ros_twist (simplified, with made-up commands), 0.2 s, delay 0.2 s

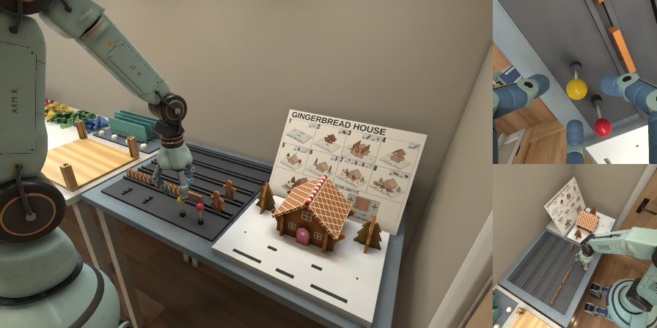R 286 -113 105, 0 -1 -100, 39 -92 0, 53, tips 0 -35 146, 30 17 146, -30 17 147. Base. Camera -267 -554 573, 81 33 -49, 39 -92 1

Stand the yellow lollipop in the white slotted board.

twist: {linear: {x: 0.000, y: -0.015, z: -0.066}, angular: {x: 0.00, y: 0.00, z: 0.00}}
gripper: {position: 0.028}
thumb: {thumb_x: 0.000, thumb_y: 0.010, thumb_z: 0.000}
index: {index_x: -0.006, index_y: -0.003, index_z: 0.001}
middle: {middle_x: 0.006, middle_y: -0.003, middle_z: 0.001}
cmd_vel: {linear: {x: 0.000, y: 0.000}, angular: {z: 0.00}}
